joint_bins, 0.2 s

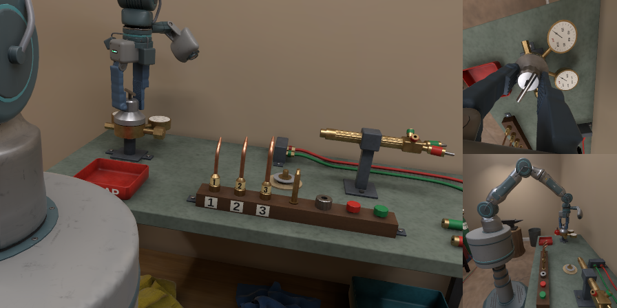R joints 16 45 87 0 48 126, 632 -172 126, 0 0 -100, 62 -79 0, 37. Torso joints 247. Camera -398 -164 404, 91 -22 -36, -20 -98 9

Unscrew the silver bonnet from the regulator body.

126 129 126 128 129 47 77 128
